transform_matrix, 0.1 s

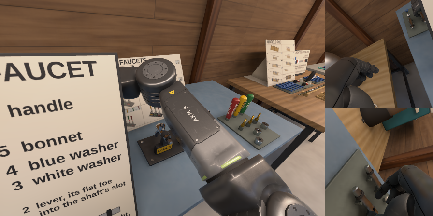R 672 11 51, 44 -7 -90, 29 95 7, 12, tips 15 27 125, 15 66 126, 7 43 74, -10 40 66, -22 39 59. L 341 270 236, 0 0 -100, -100 0 0, 96, tips 15 12 123, 21 -106 124, 4 -106 125, -13 -107 122, -28 -104 102. Base. Head -45 29. Camera 131 -62 440, 55 -62 -57, -69 -71 10
right matrix: -0.850 0.294 0.438 0.672 0.296 0.953 -0.065 0.011 -0.437 0.074 -0.897 0.051; gripper: 0.012; thumb: 0.015 0.027 0.125; index: 0.015 0.066 0.126; middle: 0.007 0.043 0.074; ring: -0.010 0.040 0.066; little: -0.022 0.039 0.059
left matrix: 0.002 -1.000 0.002 0.341 -1.000 -0.002 -0.003 0.270 0.003 -0.002 -1.000 0.236; gripper: 0.096; thumb: 0.015 0.012 0.123; index: 0.021 -0.106 0.124; middle: 0.004 -0.106 0.125; ring: -0.013 -0.107 0.122; little: -0.028 -0.104 0.102
base: 0.000 0.000 0.000
head: -0.778 0.504

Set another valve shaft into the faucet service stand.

right matrix: -0.849 0.294 0.439 0.672 0.297 0.953 -0.065 0.012 -0.437 0.076 -0.896 0.036; gripper: 0.013; index: 0.015 0.067 0.126; ring: -0.010 0.040 0.065; little: -0.021 0.040 0.060
head: -0.776 0.504
